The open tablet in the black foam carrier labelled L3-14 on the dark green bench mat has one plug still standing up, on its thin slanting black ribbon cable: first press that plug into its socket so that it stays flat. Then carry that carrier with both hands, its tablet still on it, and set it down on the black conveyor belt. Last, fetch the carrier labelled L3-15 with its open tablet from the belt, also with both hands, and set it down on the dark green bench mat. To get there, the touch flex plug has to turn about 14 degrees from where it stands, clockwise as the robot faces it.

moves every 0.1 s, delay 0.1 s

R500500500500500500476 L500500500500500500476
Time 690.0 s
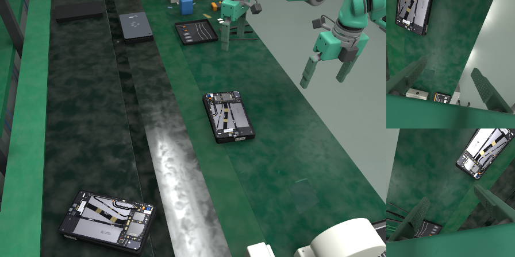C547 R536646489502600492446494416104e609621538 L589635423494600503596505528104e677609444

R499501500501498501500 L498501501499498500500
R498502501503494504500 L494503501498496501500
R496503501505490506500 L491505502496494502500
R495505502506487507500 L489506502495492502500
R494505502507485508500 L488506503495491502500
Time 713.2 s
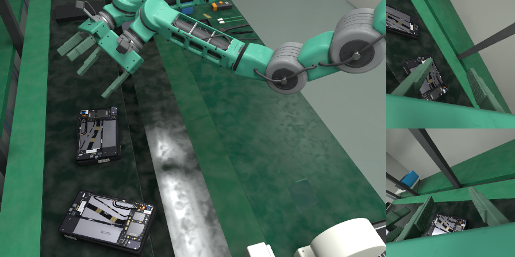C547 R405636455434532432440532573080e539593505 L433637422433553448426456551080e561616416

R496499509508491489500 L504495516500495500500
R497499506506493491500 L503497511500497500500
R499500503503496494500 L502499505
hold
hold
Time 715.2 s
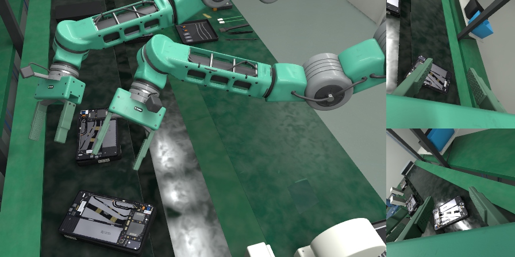C547 R420635365485549414413535535080e513584460 L461634351465552422411456510080e578611394

B501504521
hold
hold
hold
hold
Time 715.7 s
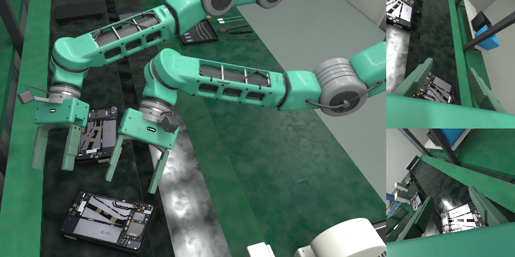C547 R427635351491550414411535529080e513584451 L469634339471552420410456504080e582611390

hold
hold
hold
hold
R500503500 L500503500
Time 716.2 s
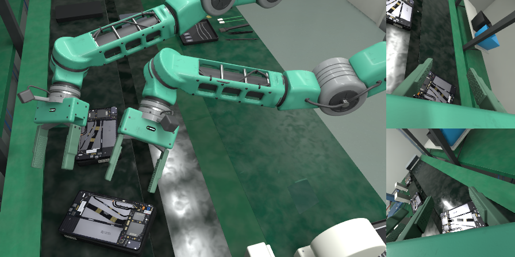C547 R427635351491549414411535529080e513584452 L469634340471552420410456504080e582611391

R500508500e500508500 L500508500e500508500
R500515500e500516500 L500515500e500516500
R501522500e500522500 L501521500e500522500
R501526500e500523500 L500525500e500522500
R500527500e499524500 L500528500e500523500
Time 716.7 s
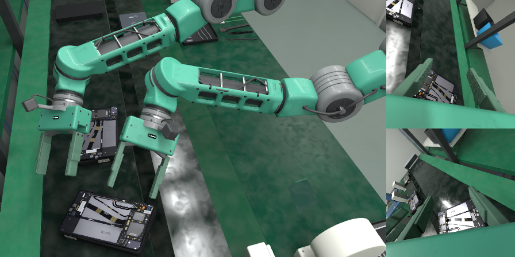C547 R427642351491549414411535529080e513590452 L469641340471552420410456504080e582617391

R500524500e499523500 L500525500e500522500
R499521500e500521500 L500522500e500521500
R499520500e500521500 L500520500e500521500
R500520500e500520500 L500520500e500521500
R500521500e500521500 L500520500e500521500
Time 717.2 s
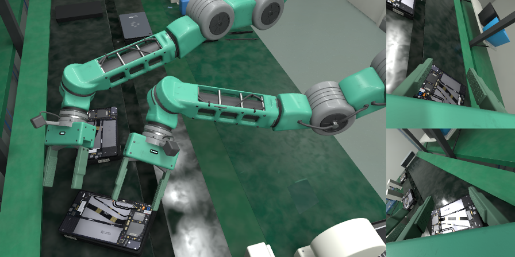C547 R427654351491549414411535529080e513602451 L469654340471552420410456504080e582628391

R500522500e500521500 L500521500e500521500
R500521500e500521500 L500521500e500521500
R500519500e500520500 L500520500e500521500
R500521500e500522500 L499521500e500521500
R500522500e500522500 L500521500e500521500
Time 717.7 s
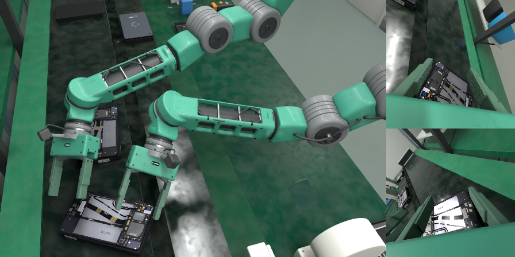C547 R427665351491549414411535529080e513612451 L469664339471552420410456504080e582639391

R500521500e500521500 L500520500e500521500
R500516500e501519500 L500516500e500521500
R500510500e501515501 L500511500e499517500
hold
hold
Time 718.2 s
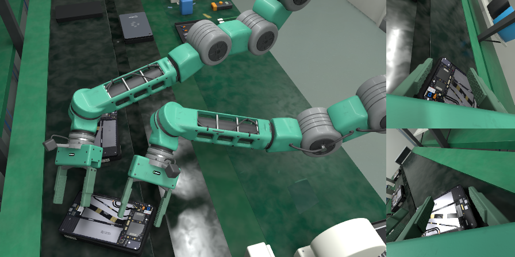C547 R427673351491549414411535529080e513622452 L469673340471552420410456504080e582649391

hold
hold
hold
R499506496500502498500e498504497 L498507498500501500500e499500500
R498512493500503495500e496508495 L495513495500502499500e500499499
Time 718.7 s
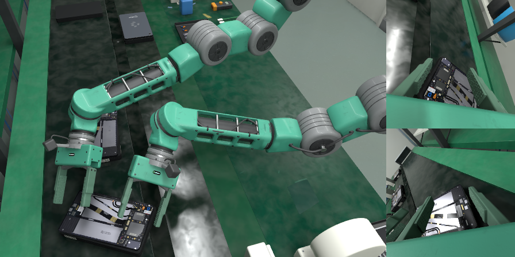C547 R427673351491549414411535529080e513623452 L469672340471552420410456504080e582649391

R499518492500504493500e497512495 L494521495500503498500e500499498
R502520495500504493500e500515497 L493523498500504498500e500499499
R505517498500503495500e504514499 L494519501
R506511499e506513501 L494511502e498499500
R504504499e504508501 Le497496500
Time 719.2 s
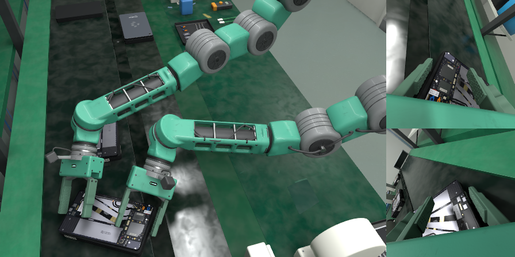C547 R428682348491550414417544534080e512628450 L466682338468553421410458508080e581649390

L498501500
hold
hold
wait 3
L499501500
hold
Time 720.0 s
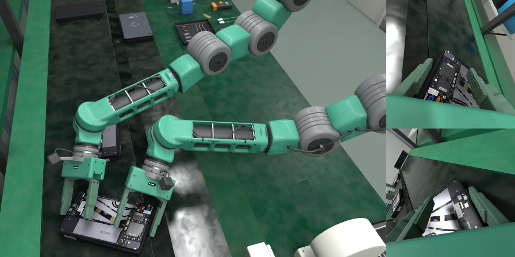C547 R429682348491550414417543534080e514630450 L465682339468553421410458508080e580648390

hold
L499500501
hold
hold
R502500500 L496500501
R505500499e506507502 L493500502
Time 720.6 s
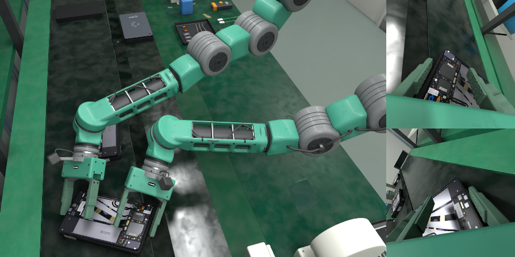C547 R429682348491550414417543534080e513630450 L465683339469553421410458508080e580647390

R507501498 L492500502
R508502497 L491500503
R509502497 L491499503
R509501497 L492498503
R508497497 L493494503
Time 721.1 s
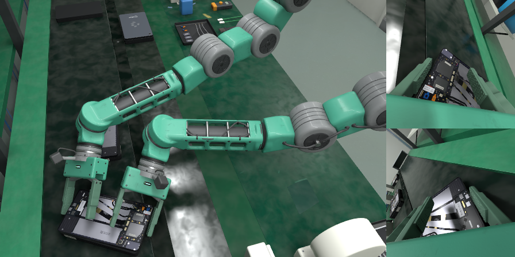C547 R430682348489550414416542535083e516633451 L463683339471553421409460507082e576644390

R507491497500499498506 L494488503501501503507
R506483498 L494477503
R507476498 L495468503
R507472501499499498500 L495464506
R508472504 L497466509
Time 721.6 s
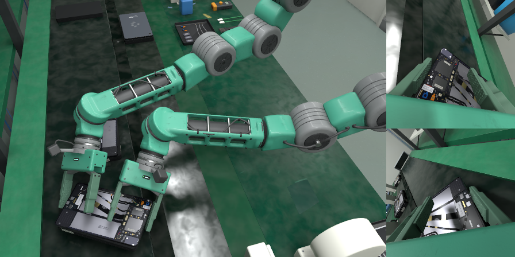C547 R430673349489550414416541535083e517632452 L463675339470554421409460508083e577644390

R509479507 L497473513
R509487508 L498482514
R509495504 L497489511
hold
R507501496
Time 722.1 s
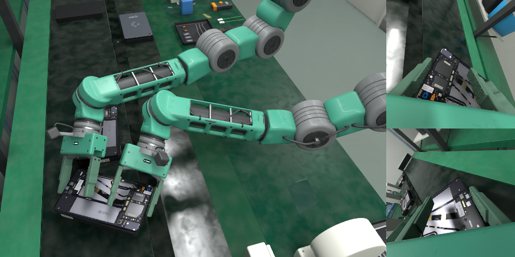C547 R431665353489550414416541535083e520631455 L464667344470554421409460508084e577644392

hold
hold
hold
B498501498
B492502492
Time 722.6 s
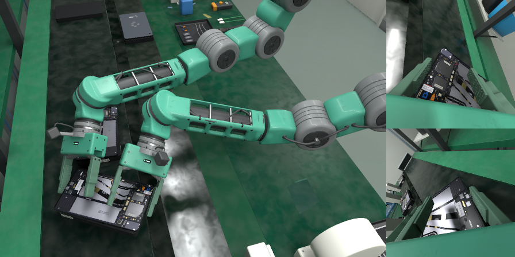C547 R431665353489550414416541535083e520631455 L464667344470554421409460508084e577644392

B483505482
B474508472
B466511464
B458514456
B451517448
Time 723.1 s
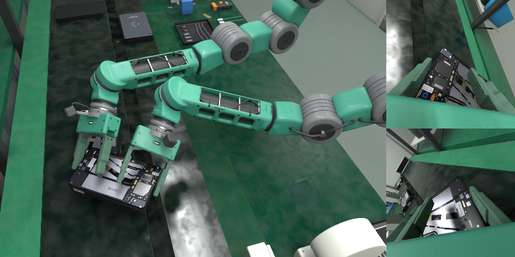C547 R436665374481550416419541543083e531631465 L468667361463554424410460516084e583644398

B446520442
B442522437
B439523433
B436524430
B433524428
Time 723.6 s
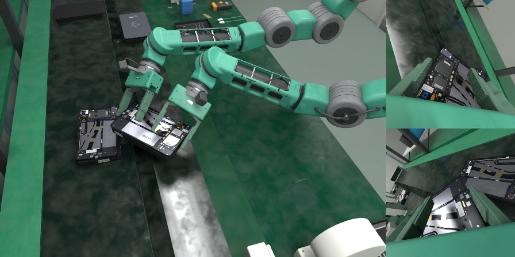C547 R457665422462550422431541560083e569631488 L485667403447554435416460536084e605644411

B434524429
B435524430
B438523432
B441522436
B445520441
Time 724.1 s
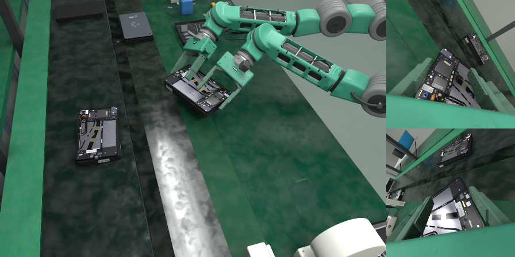C547 R495665470444550434449541575083e620631505 L517667444432554451428460556084e635644421

B450518446
B457515454
B464512461
B472509470
B480506478
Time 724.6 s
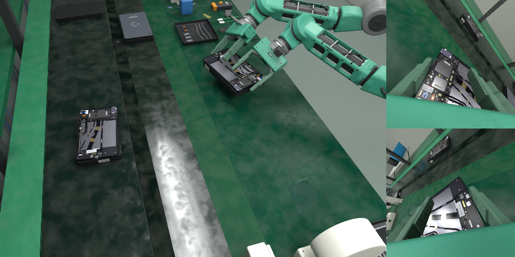C547 R527665496433550445463541583083e658631508 L544667466424554464439460568084e657644423

B489503488
hold
hold
hold
hold
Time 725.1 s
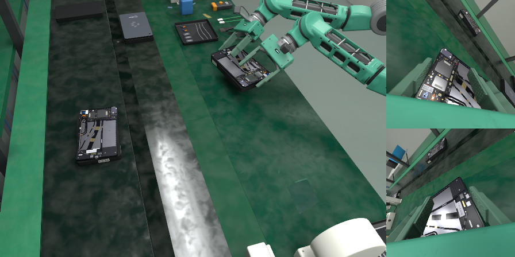C547 R531665500431550448466541584083e667631508 L548667470423554466441460570083e662644423

hold
hold
hold
R501509492 L497503505
R501519492 L498513505
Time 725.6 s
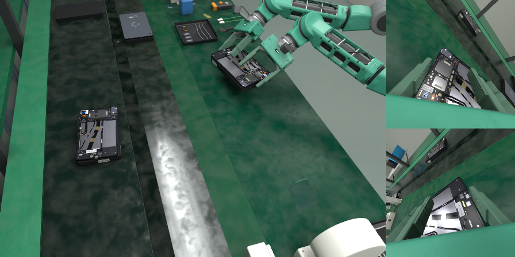C547 R532665500431550448466541584083e667631508 L548667470423554466441460570084e662644423

R502531492 L499524505
R502534492 L499528505
R502531493 L498524505
R502524493 L498516505
R502516493 L497507505
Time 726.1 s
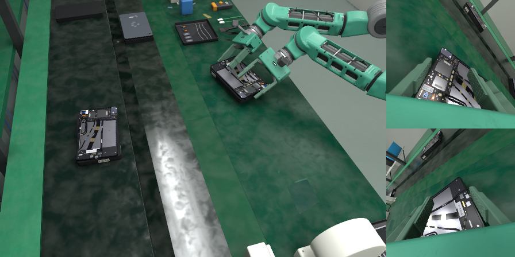C547 R532679499431550447466542584083e666634508 L549680470423554466441460570083e663645423

R502511493 L497503505
R502506493
hold
hold
R499502498499498499500 L500495501
R496501503500497500500 L503494496501501501500
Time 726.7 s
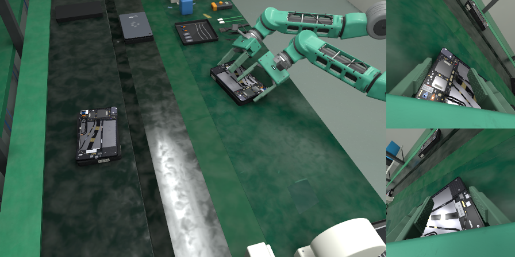C547 R532682500431550447466541584083e666636508 L549683470423554466441460570083e663646423

R494497508503496502500e491496506 L506492491499501500500
R494490512507495505500e494497506 L509489488497501499500
R500479513509493507500e500499506 L512478491496501499500
R507467515510492508525e506497505 L515466497495501499524e505502497
R515463518510492508500e512500505 L520459503495500498500e506500504
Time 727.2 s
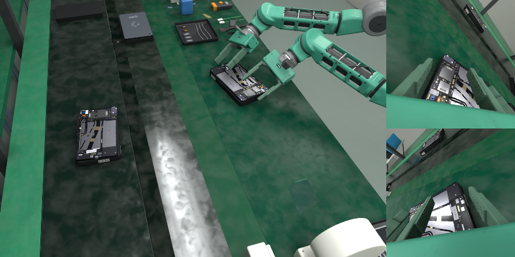C547 R530678503433550446457533584079e662634511 L552677466422553466443462572080e666652419

R520465519509492507500e515502505 L525461507495500498500e502500505
R523472520507494505500 L527467509496500498500e508499507
R523478519505495504500 L527475508
R520488516 L523485507
R515494513 L518493505499500500500
